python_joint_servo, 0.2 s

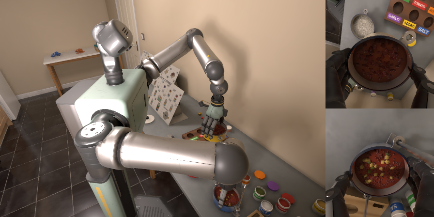R joints 94 11 -127 92 -53 1 107, 510 -60 841, 3 1 -100, 46 89 2, 113, tips 0 -65 146, 23 60 148, 0 66 147, -23 63 147. L joints 121 33 -115 119 -71 18 45, 459 146 1074, 0 0 -100, 63 77 0, 115, tips 0 67 145, 23 -61 147, 0 -65 147, -23 -61 147. Torso joints 798. Base. Camera 336 -572 1665, -16 82 -55, 99 14 -7
right.servo_j([1.644, 0.193, -2.222, 1.599, -0.919, 0.023, 1.873])
right.gripper.move(0.113)
right.move_thumb(0.000, -0.065, 0.146)
right.move_index(0.023, 0.060, 0.148)
right.move_middle(0.000, 0.066, 0.147)
right.move_ring(-0.023, 0.063, 0.147)
left.servo_j([2.111, 0.574, -2.010, 2.084, -1.234, 0.319, 0.781])
left.gripper.move(0.115)
left.move_thumb(0.000, 0.067, 0.145)
left.move_index(0.023, -0.061, 0.147)
left.move_middle(0.000, -0.065, 0.147)
left.move_ring(-0.023, -0.061, 0.147)
torso.move(0.798)
base.move(0.000, 0.000, 0.000)

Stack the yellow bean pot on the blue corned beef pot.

right.servo_j([1.631, 0.198, -2.208, 1.591, -0.931, 0.015, 1.863])
right.gripper.move(0.098)
right.move_thumb(0.000, -0.029, 0.147)
right.move_index(0.023, 0.046, 0.149)
right.move_middle(0.000, 0.043, 0.151)
right.move_ring(-0.023, 0.040, 0.150)
left.servo_j([2.115, 0.574, -2.008, 2.082, -1.238, 0.326, 0.780])
left.gripper.move(0.100)
left.move_thumb(0.000, 0.029, 0.147)
left.move_index(0.023, -0.041, 0.148)
left.move_middle(0.000, -0.041, 0.150)
left.move_ring(-0.023, -0.037, 0.149)
torso.move(0.797)
